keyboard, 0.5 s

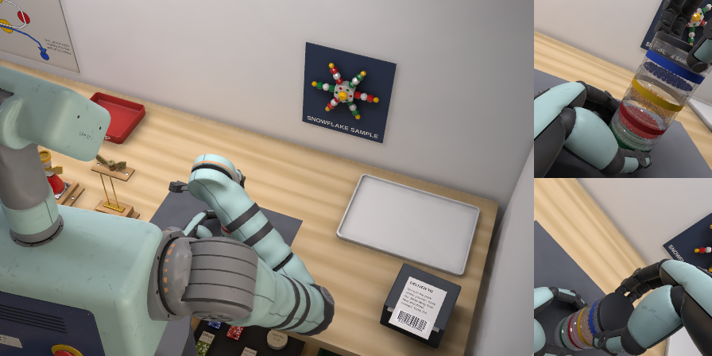R -85 1036 871, -1 100 -1, 34 1 94, 46, tips 14 9 104, 19 67 105, 3 69 106. L -86 1134 869, 94 34 -4, -5 1 -100, 43, tips 13 -12 104, 18 -67 105, 3 -68 105. Base. Camera 1154, -1 74 67, 100 1 0

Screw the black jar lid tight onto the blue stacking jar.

R> a1 s1 q29 z11 thumb -1 -6 0 index -1 8 0 middle 0 5 0 L> x15 middle 1 1 -1
